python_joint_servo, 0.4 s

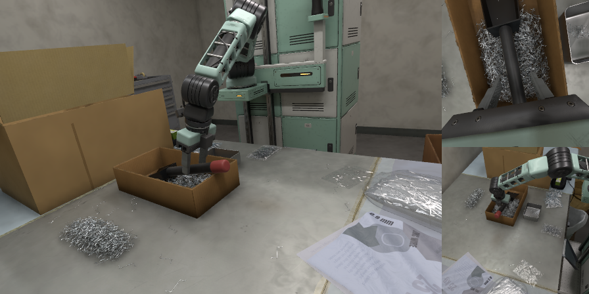R joints -42 62 -35 76 18 56 102, 787 56 95, 0 -30 -96, -100 1 0, 60. Torso joints 658. Camera 1299 573 394, -74 -59 -33, -59 80 -13
arm.servo_j([-0.741, 1.079, -0.613, 1.318, 0.308, 0.980, 1.777])
arm.gripper.move(0.060)
torso.move(0.658)

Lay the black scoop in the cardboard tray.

arm.servo_j([-0.762, 0.966, -0.651, 1.291, 0.265, 1.115, 1.776])
